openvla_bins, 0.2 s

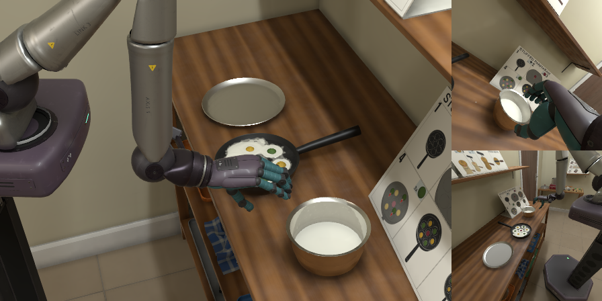R 76 85 1422, 53 63 56, 84 -49 -25, 62, tips 15 8 124, 21 85 126, 4 86 125, -12 86 122, -28 88 109. Camera 1120, -7 -78 -62

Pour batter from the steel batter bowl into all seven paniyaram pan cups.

118 127 127 128 128 128 167 128 128 128 128 128 128 128 128 128 128 128 128 128 128 128
